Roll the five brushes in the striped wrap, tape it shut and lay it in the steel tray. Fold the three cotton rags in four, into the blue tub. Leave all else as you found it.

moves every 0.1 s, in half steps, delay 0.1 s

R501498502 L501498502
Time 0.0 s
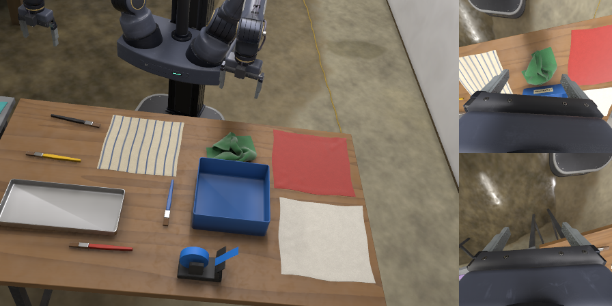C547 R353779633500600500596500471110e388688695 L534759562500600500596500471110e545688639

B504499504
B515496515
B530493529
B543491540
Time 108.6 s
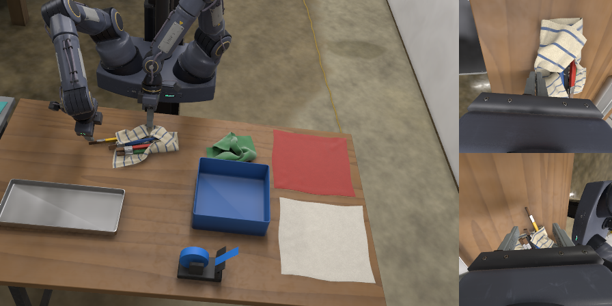C547 R418787534502588547502453588070e393712577 L461808563499595469497469405002e499687602

hold
hold
hold
hold
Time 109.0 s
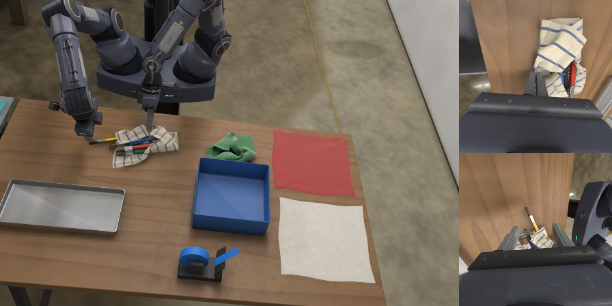C547 R418787534502588547502453588070e393712577 L461808563499595469497469405002e499687602

hold
hold
hold
hold
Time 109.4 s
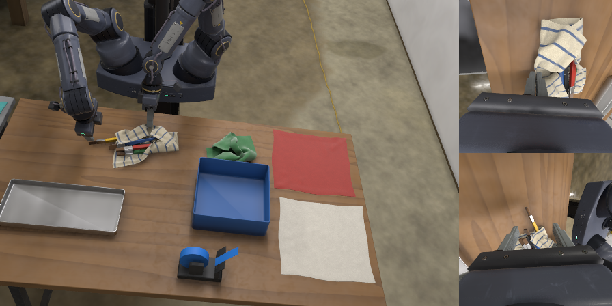C547 R418787534502588547502453588070e393712577 L461808563499595469497469405002e499687602

hold
hold
hold
hold
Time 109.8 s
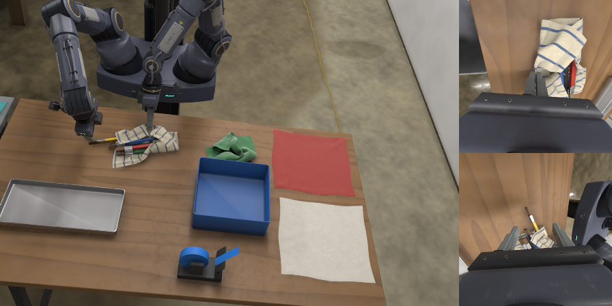C547 R418787534502588547502453588070e393712577 L461808563499595469497469405002e499687602

hold
hold
hold
hold
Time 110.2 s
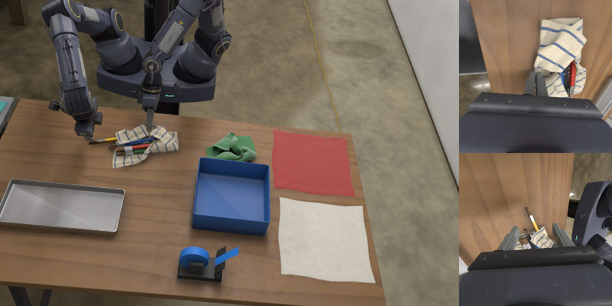C547 R418787534502588547502453588070e393712577 L461808563499595469497469405002e499687602

hold
hold
hold
hold
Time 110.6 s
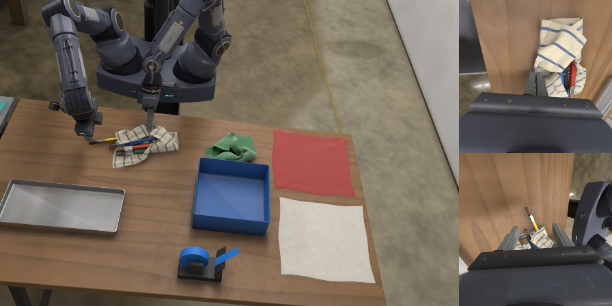C547 R418787534502588547502453588070e393712577 L461808563499595469497469405002e499687602

hold
hold
hold
hold
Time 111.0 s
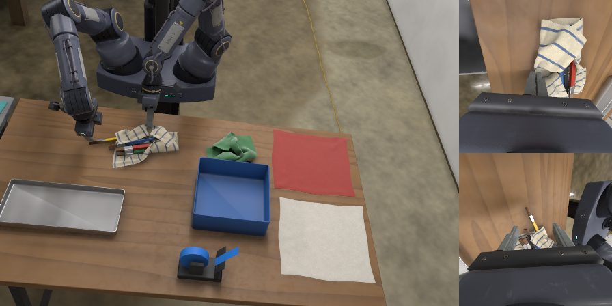C547 R418787534502588547502453588070e393712577 L461808563499595469497469405002e499687602

hold
hold
hold
hold
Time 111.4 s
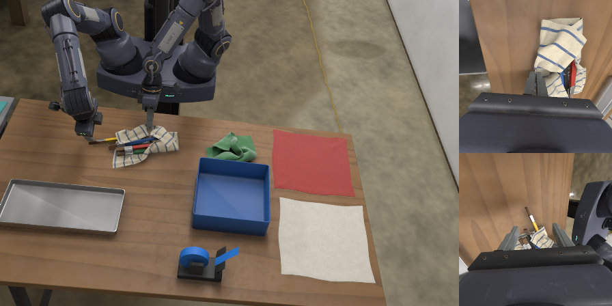C547 R418787534502588547502453588070e393712577 L461808563499595469497469405002e499687602

hold
hold
hold
hold
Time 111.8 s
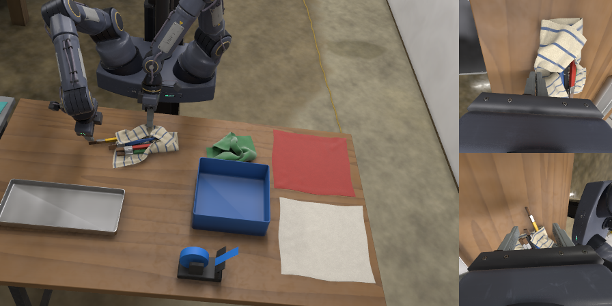C547 R418787534502588547502453588070e393712577 L461808563499595469497469405002e499687602

hold
hold
hold
hold
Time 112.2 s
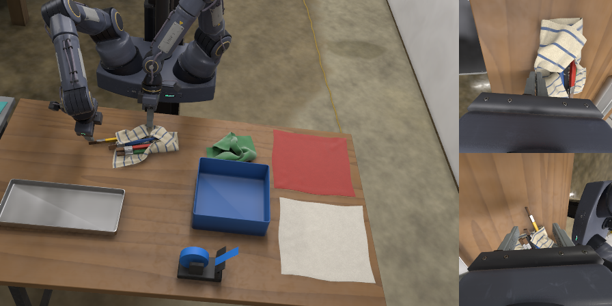C547 R418787534502588547502453588070e393712577 L461808563499595469497469405002e499687602

hold
hold
hold
hold
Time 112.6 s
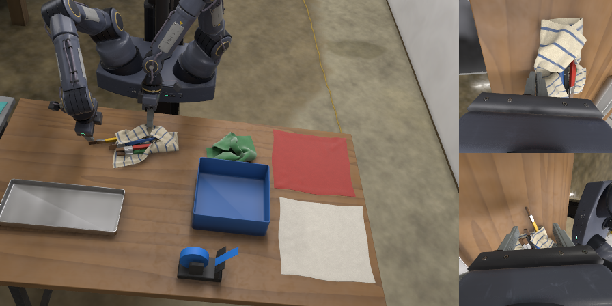C547 R418787534502588547502453588070e393712577 L461808563499595469497469405002e499687602

hold
hold
hold
hold
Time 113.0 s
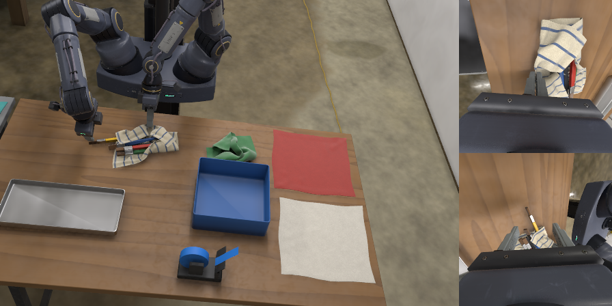C547 R418787534502588547502453588070e393712577 L461808563499595469497469405002e499687602

hold
hold
hold
hold
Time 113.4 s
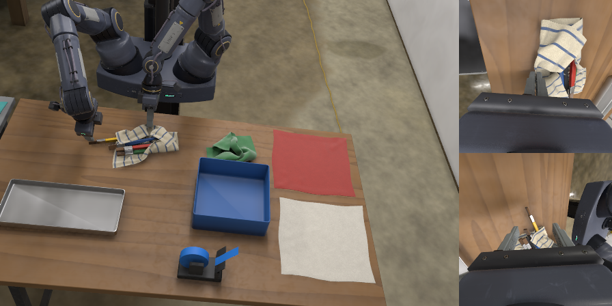C547 R418787534502588547502453588070e393712577 L461808563499595469497469405002e499687602

hold
hold
hold
hold
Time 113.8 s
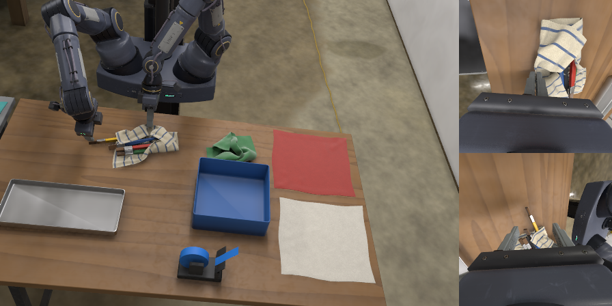C547 R418787534502588547502453588070e393712577 L461808563499595469497469405002e499687602

L501498502500500500528
hold
hold
hold
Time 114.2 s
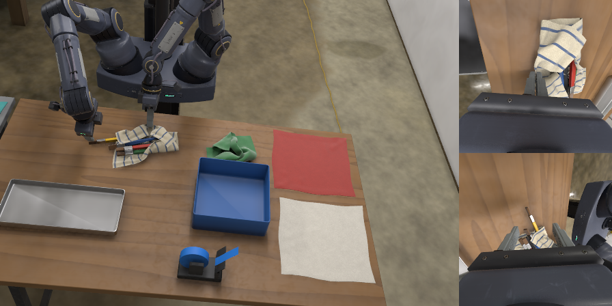C547 R418787534502588547502453588070e393712577 L461808563499595469497469405006e500687602

hold
hold
L500498503
L501492510506500500500
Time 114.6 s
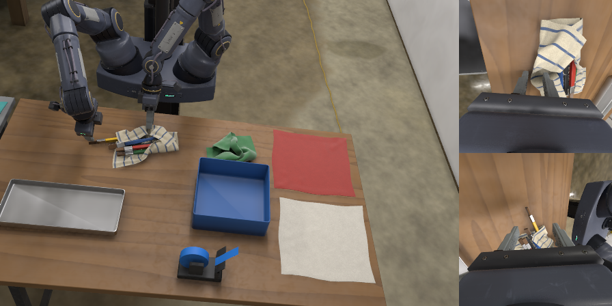C547 R418787534502588547502453588070e393712577 L461808563499595469497469405030e500687602

L503484516513500500500
L503476519514500498500
L506470516514500498503
L521462503514498501500
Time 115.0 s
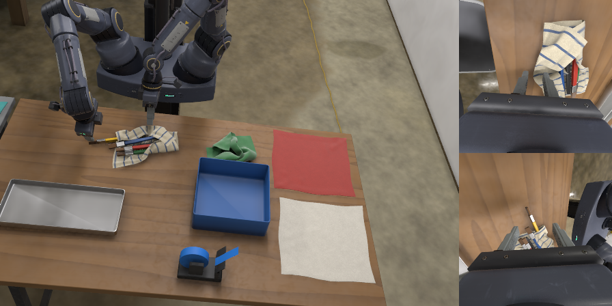C547 R418787534502588547502453588070e393712577 L461803566500598478497478402030e507686602

L538460486517496501505
L552460474517496501500
L561466469516496500500
L565474466513496500500
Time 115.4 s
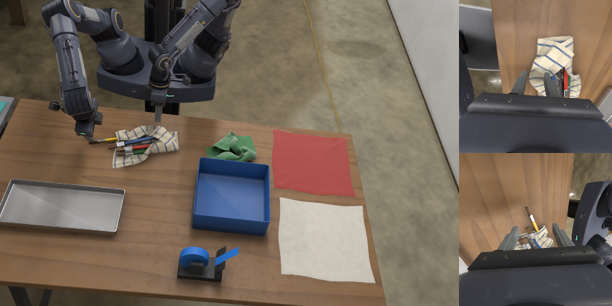C547 R418787534502588547502453588070e393712577 L472795561499600490500490400035e520686603

L568484463508496501500
L571488463507494499500
L565490468507494499500
L552494474507496499500
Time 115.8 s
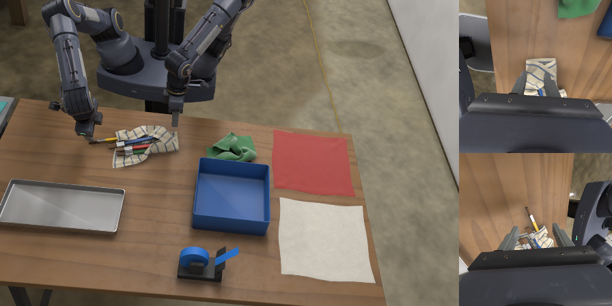C547 R418787534502588547502453588070e393712577 L486792553499600497504497400035e528687603

L535496483506496498500
L518498493
hold
L498500501500500500500
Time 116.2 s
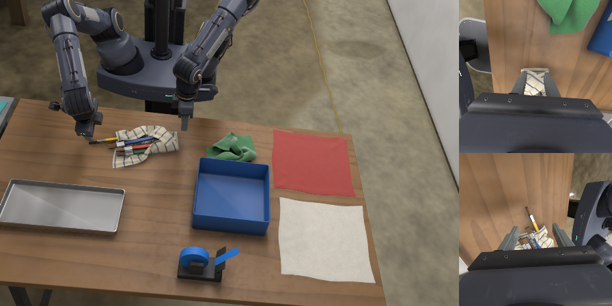C547 R418787534502588547502453588070e393712577 L491792551500600500506500400035e530688603

hold
L496500501500500500497
L478504508
L453508516500502500496
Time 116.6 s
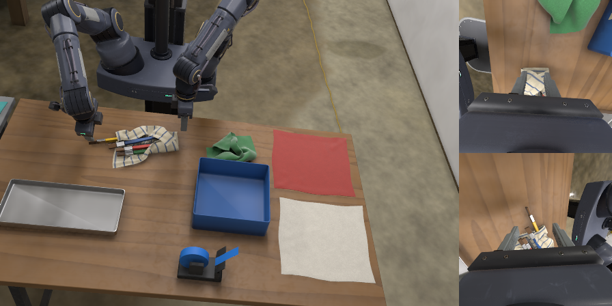C547 R418787534502588547502453588070e393712577 L489792551500600500506500400035e529688602

L427516523
L413524527500502500496
L416528524
L432528519
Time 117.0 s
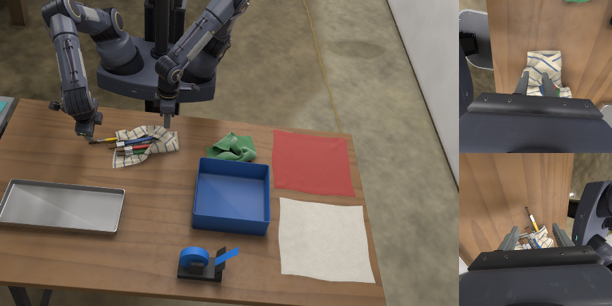C547 R418787534502588547502453588070e393712577 L472797556501600500504500400027e519690596

L452532515498498501500
L469534510498496501500
L481532506
L488530502500496500497
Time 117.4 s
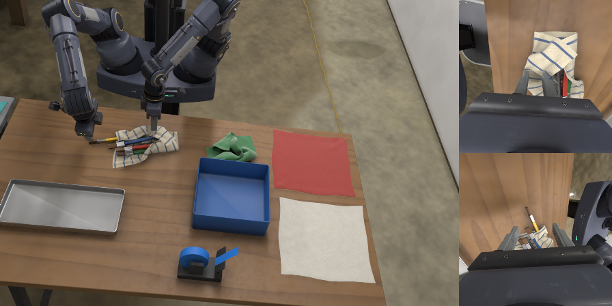C547 R418787534502588547502453588070e393712577 L464804558500600500506500400027e512693591

L494528502500496500497
L500524503
L501522502
L501518502
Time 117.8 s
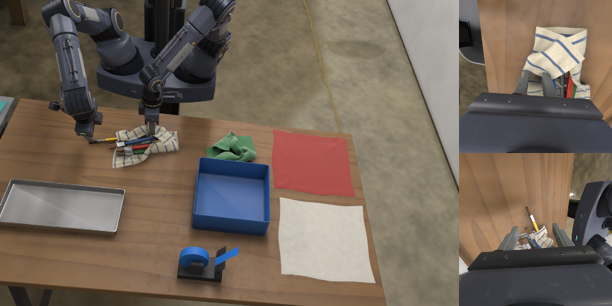C547 R418787534502588547502453588070e393712577 L463810558500600500508500400024e509695588

L501514502
L501508502
hold
hold
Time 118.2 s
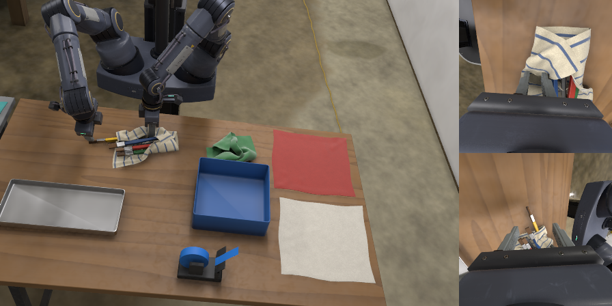C547 R418787534502588547502453588070e393712577 L463812558500600500508500400024e508696587

L500504503500500500496
hold
L501502504
hold
L501502504501500502496
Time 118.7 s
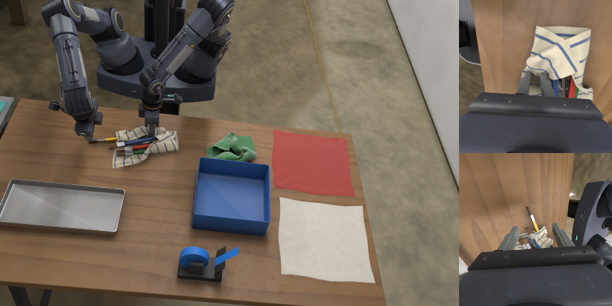C547 R418787534502588547502453588070e393712577 L463812558500600499508499400020e508696587

hold
L501502504502500499496
L502502506
L501502507500500500497
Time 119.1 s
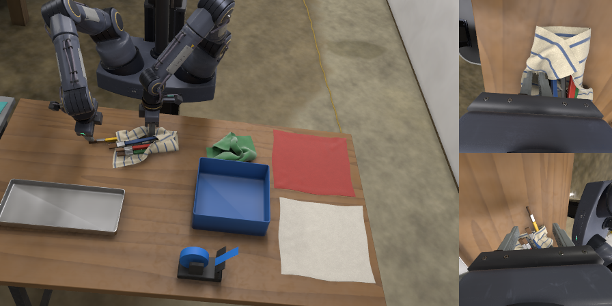C547 R418787534502588547502453588070e393712577 L463812558500600499508499400013e508696587

hold
L501502504501500502497
hold
L501502504502500499497
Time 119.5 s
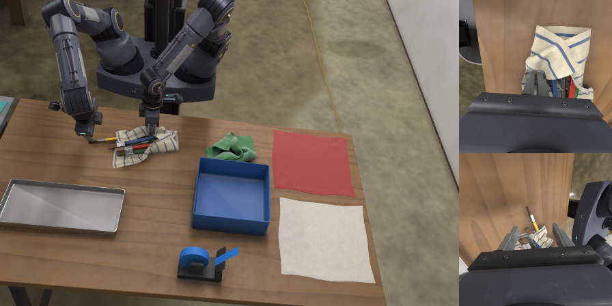C547 R418787534502588547502453588070e393712577 L463812558500600499508499400000e508696587

hold
hold
hold
hold
L501502507
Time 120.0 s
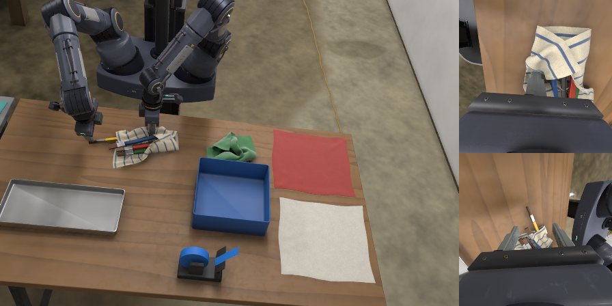C547 R418787534502588547502453588070e393712577 L463812559500600500508500400000e508696587

L500502513
L500502518
L500502521
L499502524
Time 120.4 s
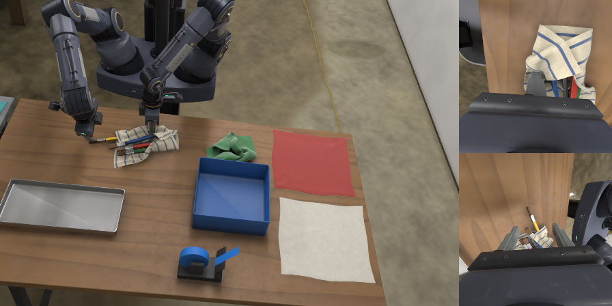C547 R418787534502588547502453588070e393712577 L463812561500600499508499400000e508695588

L501502526
L501502520
L502502514
hold
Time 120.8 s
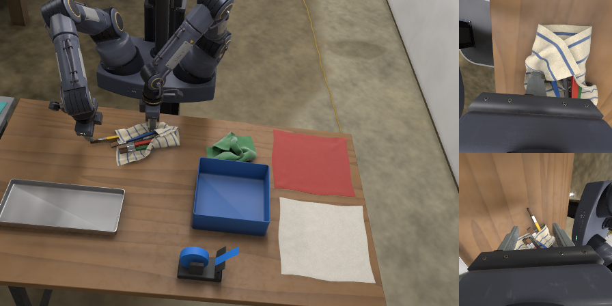C547 R418787534502588547502453588070e393712577 L463812565500600500508499400000e507694590

L500502506
hold
hold
L501502504
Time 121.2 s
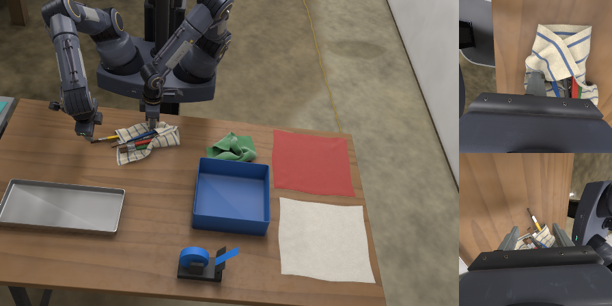C547 R418787534502588547502453588070e393712577 L463812565500600500508500400000e507694590

hold
R501500502497498500497
R504504505489490499500
R508506509480484496500
R513510515476482494500
R517516520476480494495
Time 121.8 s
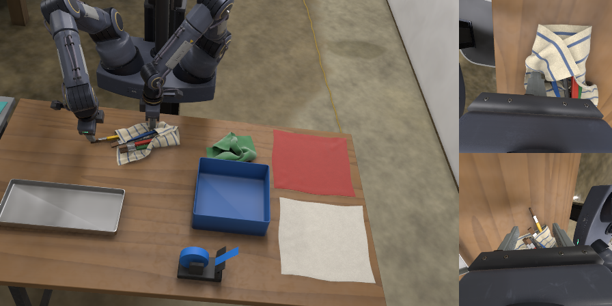C547 R419788535500593538494462592067e391707582 L463812565500600500508500400000e507694590

R521520522476480494500
R525522523476480494500
R524522522476480494500
R525522520478480495496
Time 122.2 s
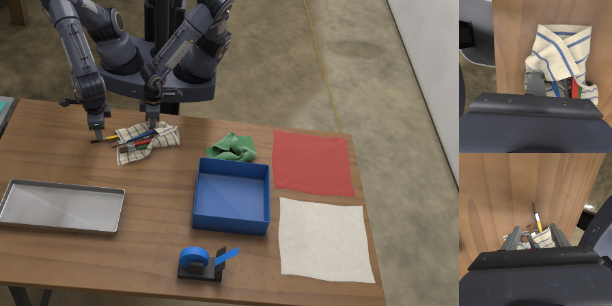C547 R424793539500598521478480595062e388701589 L463812565500600500508500400000e507694590

R527526519479482497500
R528530518480484498500
R523528515482484500500
R518520509484486500500
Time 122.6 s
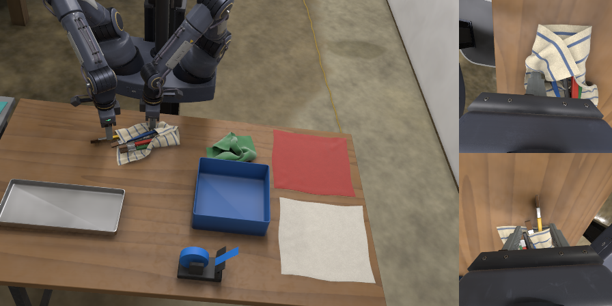C547 R429799543500600506465495594058e389698592 L463812565500600500508500400000e507694590

R510510505492492499500
R503502503497498500497
R500498503499500498500
R501498502
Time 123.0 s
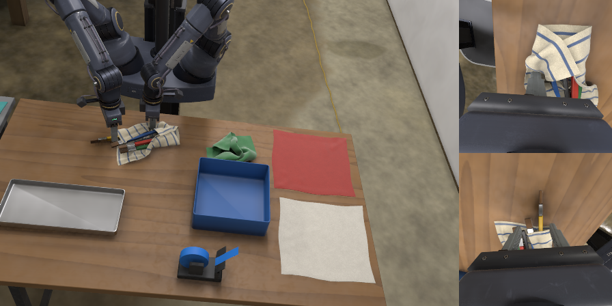C547 R431802544500600500460500592058e389697592 L463812565500600500508500400000e507694590

hold
hold
hold
R498508501
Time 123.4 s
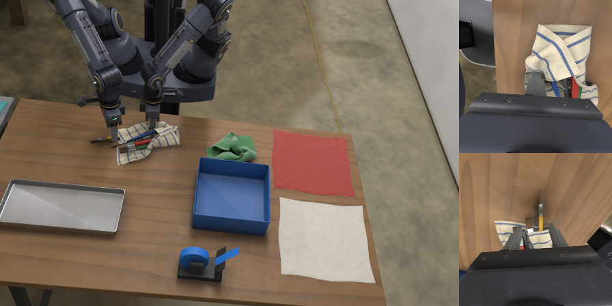C547 R431802544500600500460500592055e389697592 L463812565500600500508500400000e507694590

R497520500500502500500
R497534497
R497538497500502500503
R497534497
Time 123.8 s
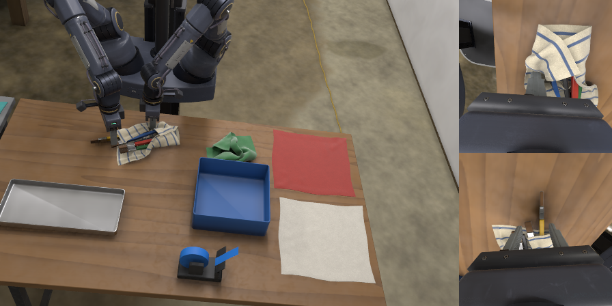C547 R430808543500600500462500592055e390700589 L463812565500600500508500400000e507694590

R499524498
R500512500
hold
hold
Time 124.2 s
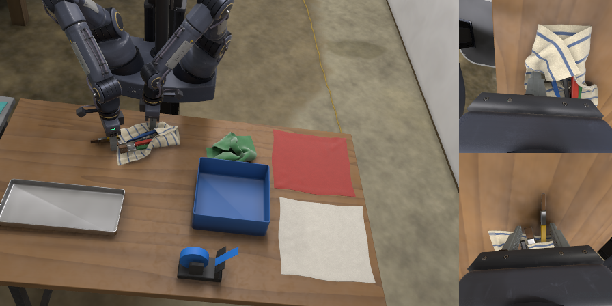C547 R430812542500600500462500592058e390702587 L463812565500600500508500400000e507694590

R500498500500500500497
hold
hold
R500500503498500501497
hold
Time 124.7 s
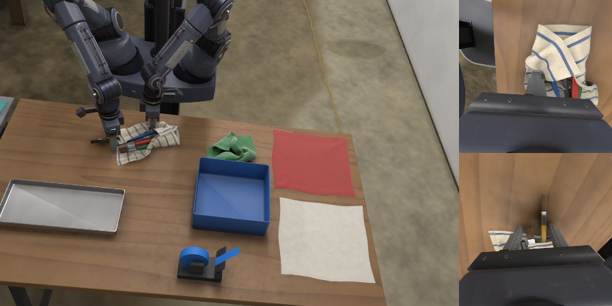C547 R430812542500600500462500592052e390702587 L463812565500600500508500400000e507694590

R501498502500500500497
hold
R501498502500500500497
hold
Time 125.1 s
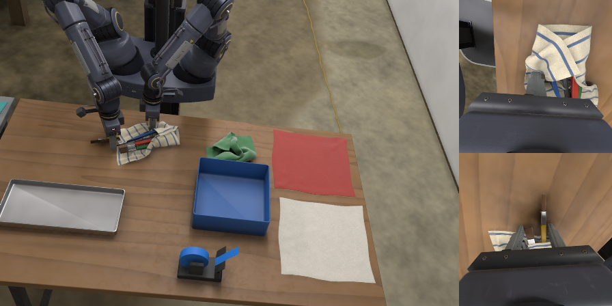C547 R430812542500600500462500592046e391702587 L463812565500600500508500400000e507694590

R500500503500500500497
hold
R501498502500500500497
hold
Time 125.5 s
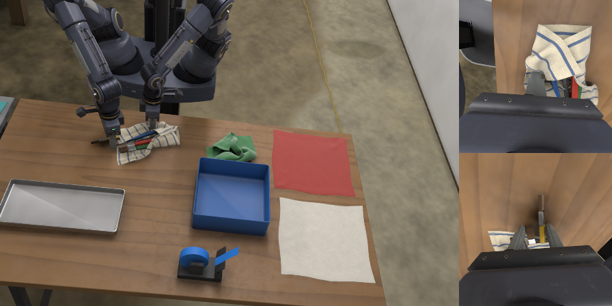C547 R430812542500600500462500592040e391702587 L463812565500600500508500400000e507694590

R501498502500500500497
hold
R500500500500500500497
hold
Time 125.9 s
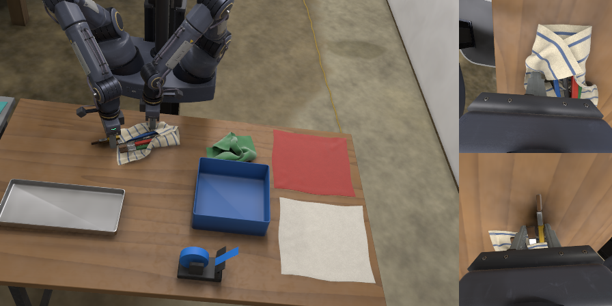C547 R430812542500600500462500592035e391702587 L463812565500600500508500400000e507694590

R500498503500500500497
R500498503
R501498502500500500497
hold
